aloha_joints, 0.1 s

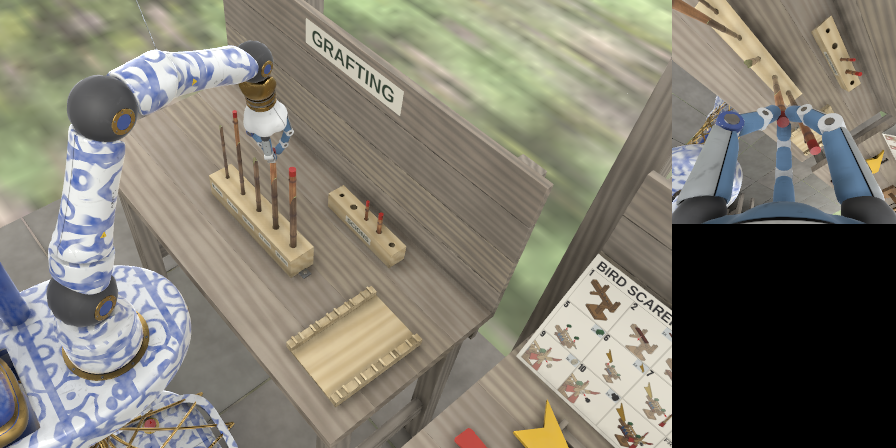R joints -23 19 -6 94 0 59 83, 528 148 1092, 14 2 -99, 41 -91 4, 8, tips 0 -13 146, 9 5 146, -11 6 146. Torso joints 569. Base. Camera 37 -704 2067, 39 49 -78, 82 -58 4
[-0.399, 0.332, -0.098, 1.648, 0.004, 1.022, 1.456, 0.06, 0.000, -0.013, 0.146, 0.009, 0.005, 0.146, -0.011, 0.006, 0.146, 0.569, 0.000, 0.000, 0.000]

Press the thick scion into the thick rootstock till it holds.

[-0.400, 0.333, -0.098, 1.647, 0.004, 1.022, 1.460, 0.08, 0.000, -0.016, 0.146, 0.011, 0.006, 0.146, -0.014, 0.008, 0.146, 0.569, 0.000, 0.000, 0.000]
